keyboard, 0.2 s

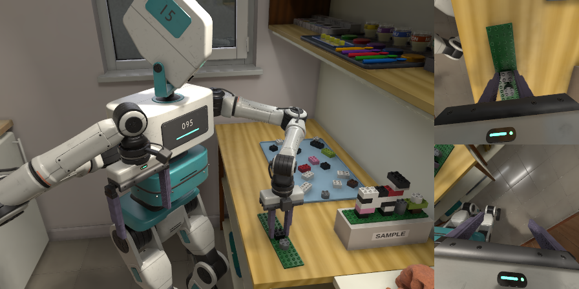R -187 512 627, 0 100 0, -64 0 -77, 128. L 188 750 829, 0 100 0, 98 0 21, 41. Base. Camera 775, -1 45 89, 100 2 0

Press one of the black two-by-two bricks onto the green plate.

L> z9
